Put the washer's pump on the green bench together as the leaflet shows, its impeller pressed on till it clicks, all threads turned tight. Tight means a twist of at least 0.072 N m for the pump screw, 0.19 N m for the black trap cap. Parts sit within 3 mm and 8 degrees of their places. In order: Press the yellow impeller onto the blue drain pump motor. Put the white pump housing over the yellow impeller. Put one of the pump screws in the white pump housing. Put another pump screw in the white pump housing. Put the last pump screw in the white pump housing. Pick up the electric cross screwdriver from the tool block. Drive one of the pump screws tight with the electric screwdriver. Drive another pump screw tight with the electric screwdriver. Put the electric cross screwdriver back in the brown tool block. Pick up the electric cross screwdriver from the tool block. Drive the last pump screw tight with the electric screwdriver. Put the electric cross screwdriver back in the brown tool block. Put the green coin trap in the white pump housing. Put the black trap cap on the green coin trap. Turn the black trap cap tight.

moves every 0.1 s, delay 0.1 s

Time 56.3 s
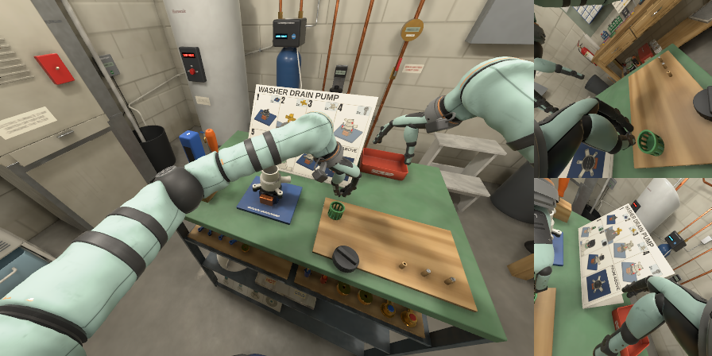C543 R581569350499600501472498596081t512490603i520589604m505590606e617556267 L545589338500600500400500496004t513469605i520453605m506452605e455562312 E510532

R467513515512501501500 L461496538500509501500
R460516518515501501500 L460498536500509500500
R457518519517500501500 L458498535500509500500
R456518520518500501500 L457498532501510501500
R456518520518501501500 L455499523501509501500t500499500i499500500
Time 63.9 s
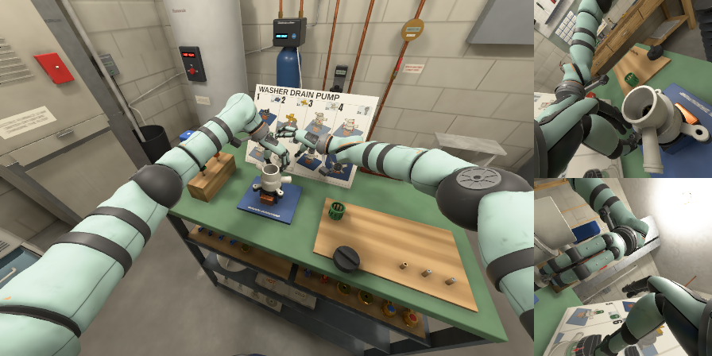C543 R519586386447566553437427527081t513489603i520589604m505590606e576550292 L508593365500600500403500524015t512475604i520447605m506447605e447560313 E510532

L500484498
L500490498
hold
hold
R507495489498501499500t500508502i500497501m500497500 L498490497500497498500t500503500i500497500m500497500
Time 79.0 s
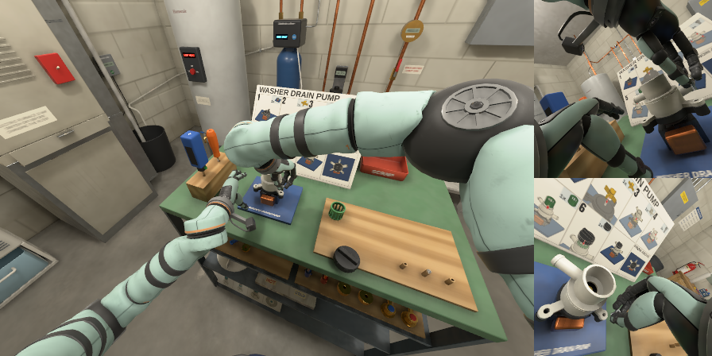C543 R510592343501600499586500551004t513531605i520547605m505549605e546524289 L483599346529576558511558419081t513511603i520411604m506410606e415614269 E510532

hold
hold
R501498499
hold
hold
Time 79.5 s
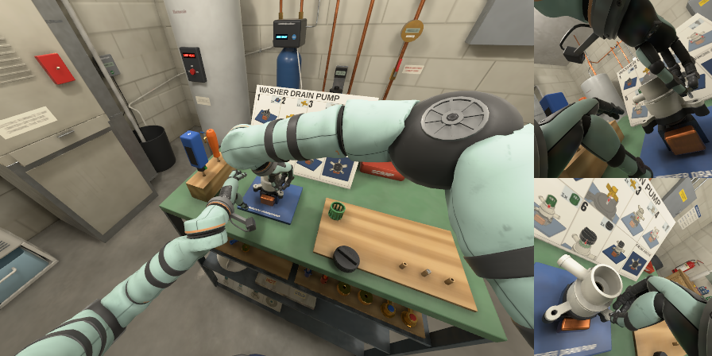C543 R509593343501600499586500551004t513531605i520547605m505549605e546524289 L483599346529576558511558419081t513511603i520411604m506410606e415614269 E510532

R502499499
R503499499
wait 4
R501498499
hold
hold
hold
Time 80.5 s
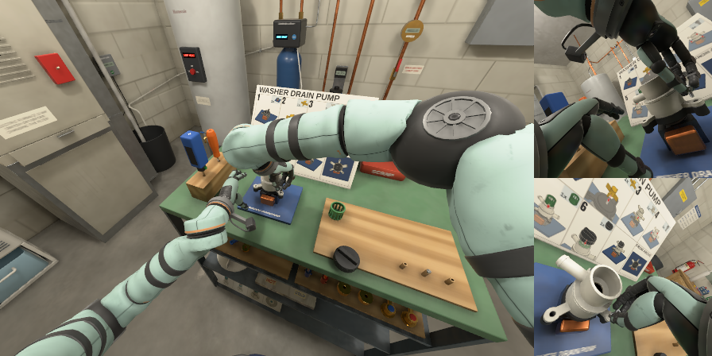C543 R510593344501600499586500551004t513531605i520547605m505549605e546524289 L483599346529576558511558419081t513511603i520411604m506410606e415614269 E510532

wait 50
L503498495499493503500
L505498490498486505500
L507498488498484506500
L508498489498483507500
L507498489498482507500
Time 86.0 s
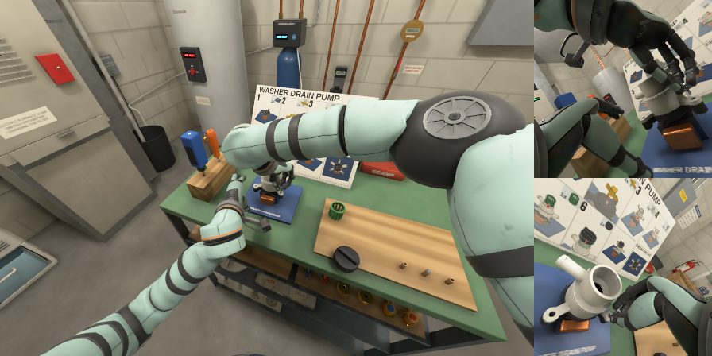C543 R510593344501600499586500551004t513531605i520547605m505549605e546524289 L484599342509579560525557422081t513511603i520411604m506410606e432620268 E510532

L506498489498482507500e542504498
L506499489498482507500e540501498
L507498489498482507500e539500497
L506498489497483506500
L506499490498485506500
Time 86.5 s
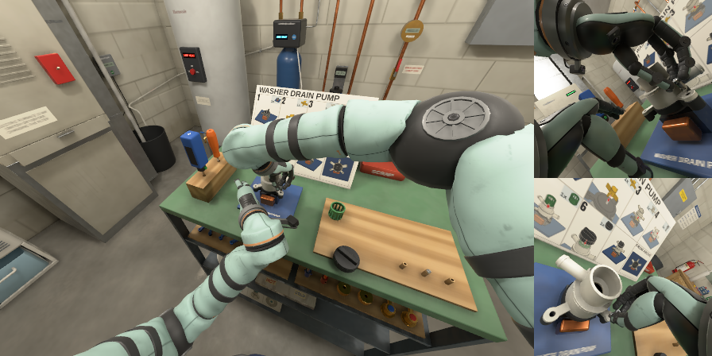C543 R510593344501600499586500551004t513531605i520547605m505549605e546524289 L486599336480581555543558430081t513511603i520411604m506410606e454622265 E510532

L504498494499491504500
L501498497
hold
L500499499
hold
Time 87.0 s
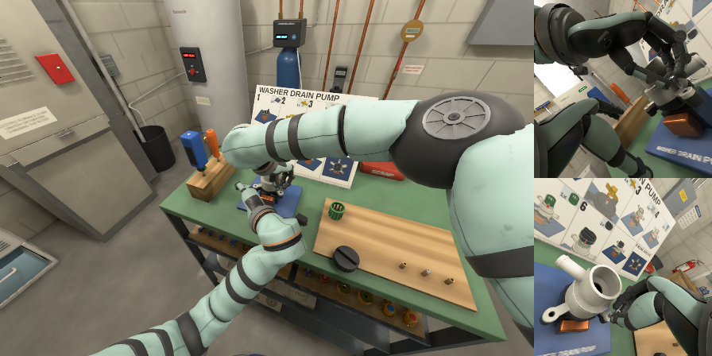C543 R510593344501600499586500551004t513531605i520547605m505549605e546524289 L487599335472581552546558433081t513511603i520411604m506410606e459621264 E510532

hold
L501498499
L502498499
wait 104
R500500498
hold
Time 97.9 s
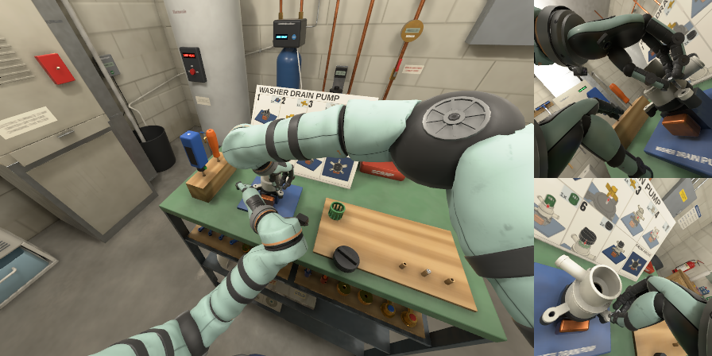C543 R510593344501600499586500551004t513531605i520547605m505549605e546524289 L487599335473581552546558433081t513511603i520411604m506410606e459621264 E510532

R500500498
R500501498
R501500499
hold
hold
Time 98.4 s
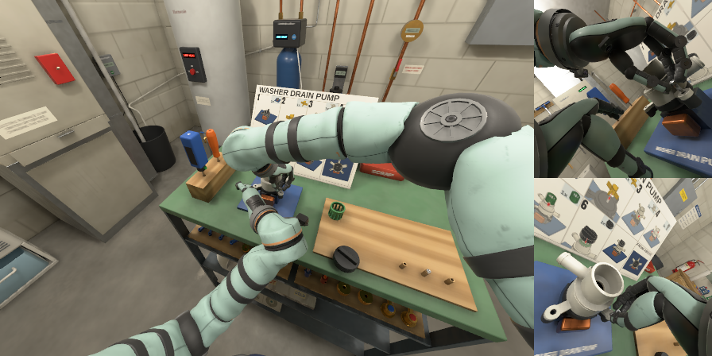C543 R510594343501600499586500551004t513531605i520547605m505549605e546525289 L487599335473581552546558433081t513511603i520411604m506410606e459621264 E510532

hold
hold
hold
R500498498
hold
hold
R500499499
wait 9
R501500499
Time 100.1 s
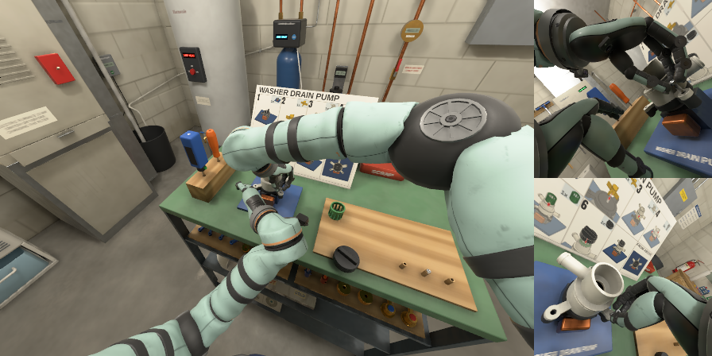C543 R510594343501600499586500551004t513531605i520547605m505549605e545525289 L487599335473581552546558433081t513511603i520411604m506410606e459621264 E510532

R501501499
R500501498
R500500498
hold
hold
hold
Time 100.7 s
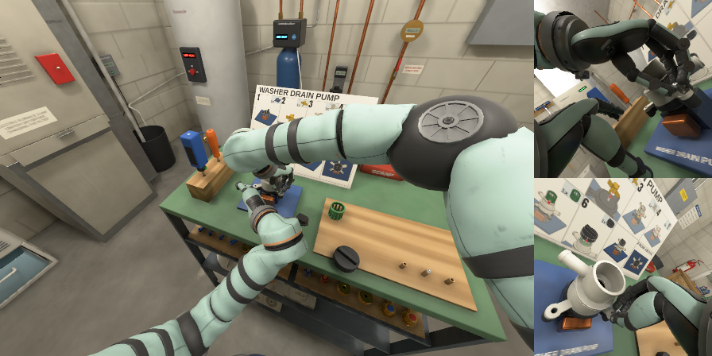C543 R510595343501600499586500551004t513531605i520547605m505549605e546525289 L487599335473581552546558433081t513511603i520411604m506410606e459621264 E510532

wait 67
R500501500
R500502500
R501502499
Rt500500499
R500499499t500499499i500501500m500501500
Rt500496500i500504501m500503501
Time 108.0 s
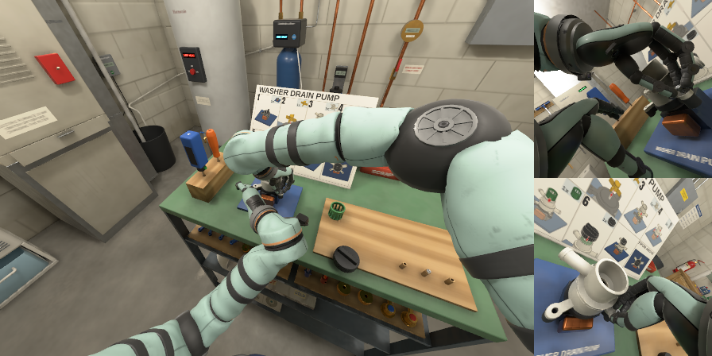C543 R510596343501600499586500551004t513531604i520547605m505549605e545526289 L487599335473581552546558433081t513511603i520411604m506410606e459621264 E510532

Rt500495500i500505500m500504500
Rt500495500i500505500
Rt500497500i500503500m500502500
hold
hold
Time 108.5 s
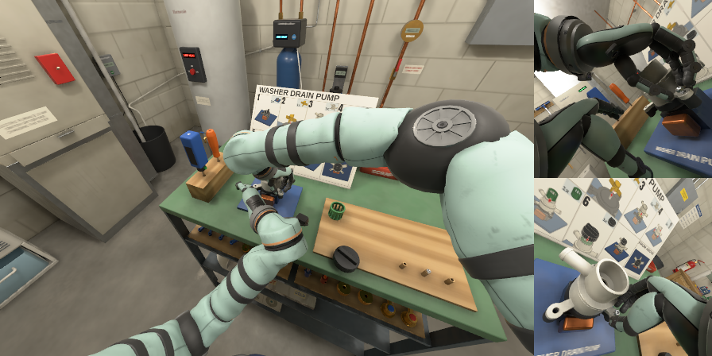C543 R510596344501600499586500551015t513526604i520553605m505553605e545526289 L487599335473581552546558433081t513511603i520411604m506410606e459621264 E510532

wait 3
R501490498
R501481498
R500474499
R500471499
R501474499
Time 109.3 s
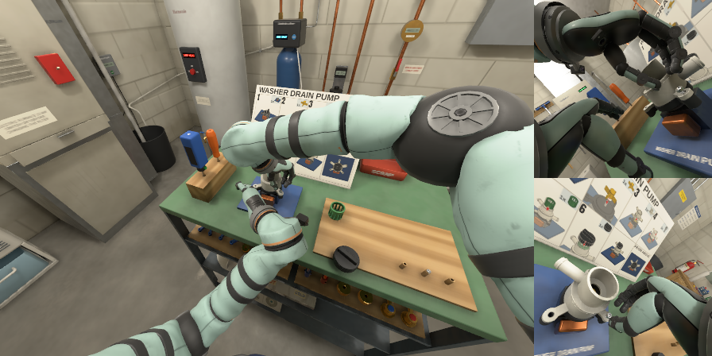C543 R510586343500600499586500551015t513526604i520553605m505553605e546520288 L487599335473581552546558433081t513511603i520411604m506410606e459621264 E510532

R501480499
R501489499
hold
R500498499
hold
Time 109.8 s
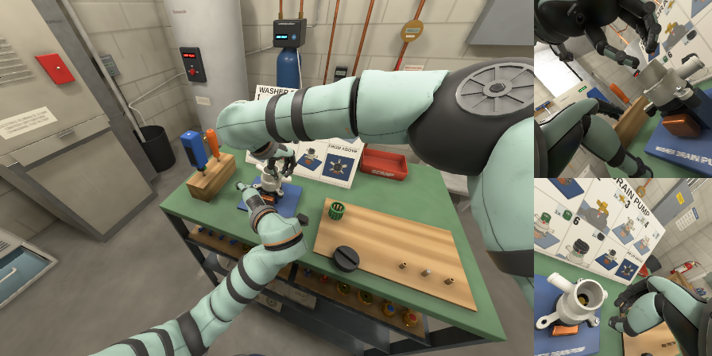C543 R510581344501600499586500551015t513526604i520553605m505553605e546518287 L487599335473581552546558433081t513511603i520411604m506410606e459621264 E510532

hold
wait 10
R511498492501494500500t500499500i500501500m500501500
R522498485501488500500
R529498481500485500500
R531498479499484500500
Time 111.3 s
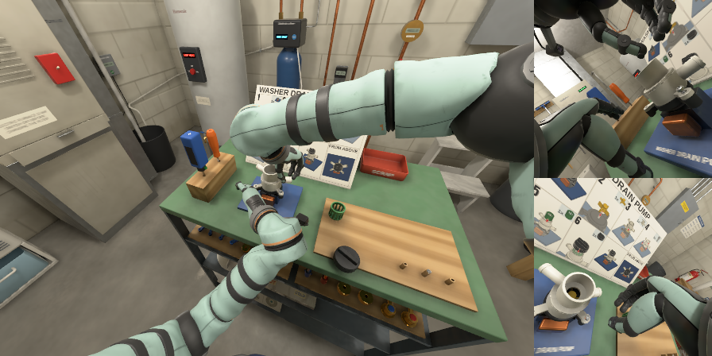C543 R518581338501600501577499564017t513525604i520554605m505554605e559513286 L487599335473581552546558433081t513511603i520411604m506410606e459621264 E510532

R531499478499483500500e553498494
R531499479499482500500e552502492
R531499480499483500500e551503488
R531499479500483500500
R531499479500483500500
